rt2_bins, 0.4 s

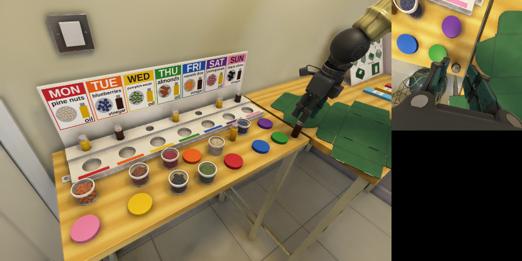R 491 -395 966, 13 -3 -99, -26 -97 -1, 42. Base. Camera 389 300 1328, 51 -60 -62, -73 -68 5

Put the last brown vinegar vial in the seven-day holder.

0 129 127 115 128 128 128 160 128 128 128
